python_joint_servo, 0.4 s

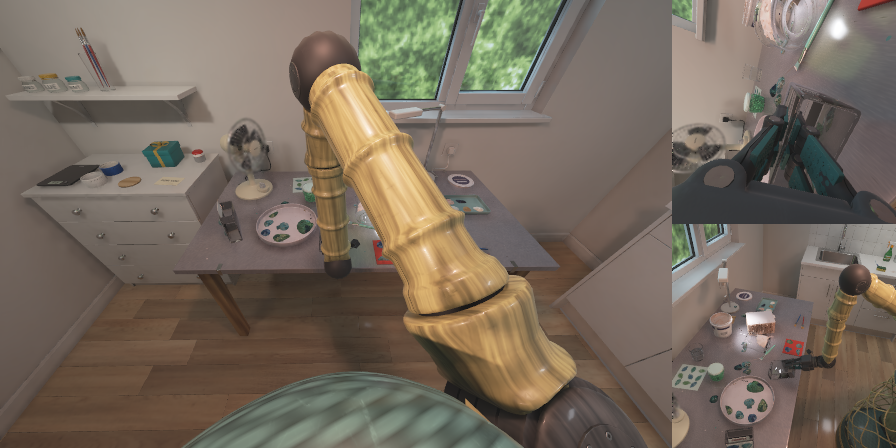R joints 122 -3 0 128 21 71 95, 712 -286 846, 86 -32 -41, -38 14 -91, 4. Torso joints 633. Base. Head -24 42. Camera 127 -34 1489, 68 -30 -67, -41 -91 0
arm.servo_j([2.122, -0.051, -0.009, 2.234, 0.367, 1.245, 1.650])
arm.gripper.move(0.004)
torso.move(0.633)
base.move(0.000, 0.000, 0.000)
head.move(-0.418, 0.732)

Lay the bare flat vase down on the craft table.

arm.servo_j([1.889, -0.106, -0.020, 2.159, 0.448, 1.685, 1.738])
arm.gripper.move(0.000)
